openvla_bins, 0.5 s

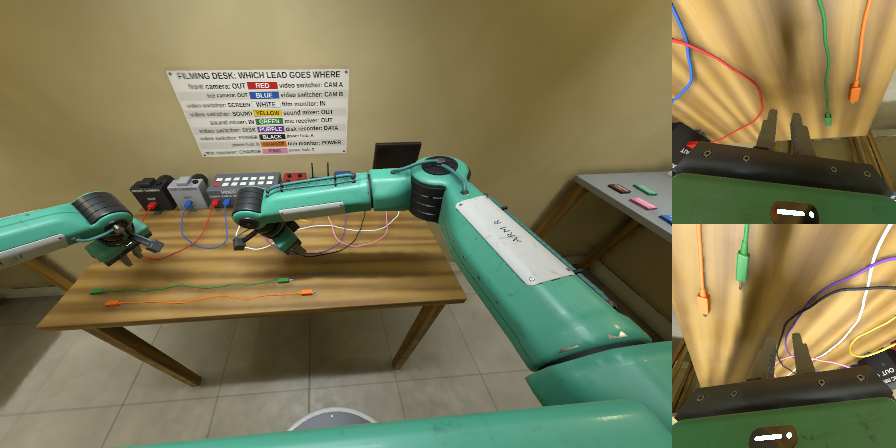R -107 68 644, 34 49 80, -58 -56 60, 23. L -561 94 617, -39 55 74, -37 64 -67, 19. Base. Head -4 43. Camera 562, 0 -73 -68

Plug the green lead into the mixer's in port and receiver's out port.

89 163 93 128 163 160 53 72 165 92 129 92 94 44 128 128 128 128 128
